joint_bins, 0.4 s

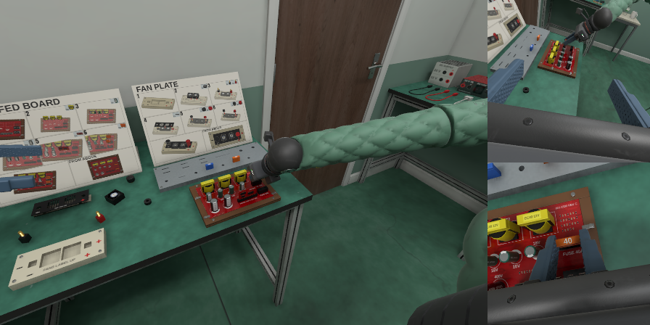R joints 104 74 -120 135 -139 61 77, 654 -347 53, 63 0 -78, 0 -100 0, 28. L joints 44 58 -31 124 123 -54 142, 634 161 280, 6 -96 -27, -100 -7 4, 110. Torso joints 613. Base. Camera 137 -39 548, 72 -36 -59, -45 -90 0

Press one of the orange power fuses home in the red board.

123 127 128 126 123 126 131 0 128 128 128 128 128 128 128 255 128 128 128 128
